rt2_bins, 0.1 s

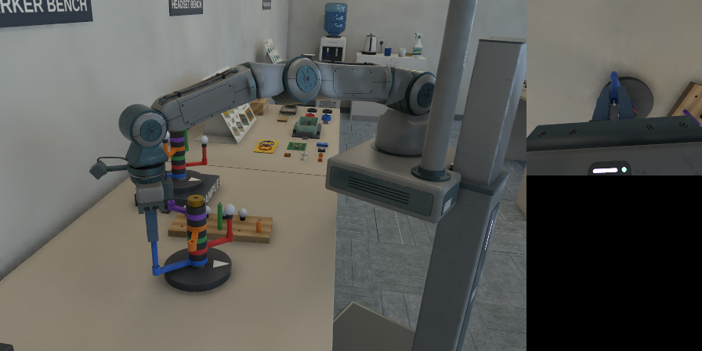R 283 689 125, -1 -1 -100, 84 -54 0, 11. Base. Camera -360 1142 563, 58 -72 -37, -77 -63 3

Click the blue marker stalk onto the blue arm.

0 128 128 127 128 128 128 254 128 128 128
